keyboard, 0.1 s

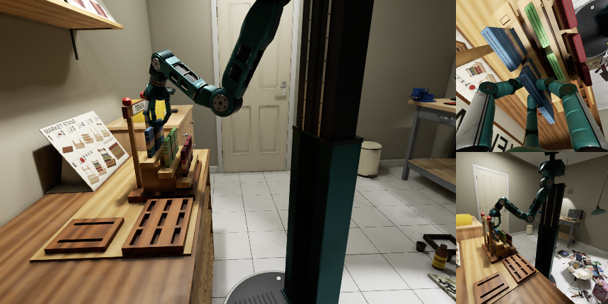R -287 205 982, -13 99 -2, 52 5 -85, 24, tips 0 -23 152, 14 8 152, -19 11 152. Base. Camera 472, -1 32 95, 100 3 0

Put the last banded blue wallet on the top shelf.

> a2 f1 l1 x14
